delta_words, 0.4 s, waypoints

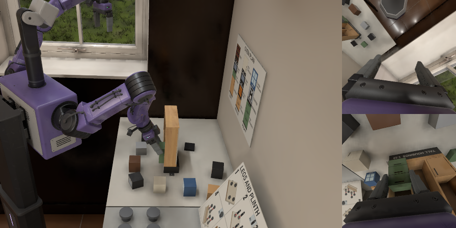R -3 942 1256, 49 87 3, -5 0 100, 56. L -318 504 1676, 0 100 0, -72 0 69, 94. Base. Camera 1069, 3 51 86, 100 -5 0

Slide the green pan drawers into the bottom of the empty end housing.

R right 4 tipaway 0 close 10 L left 1 B500500500
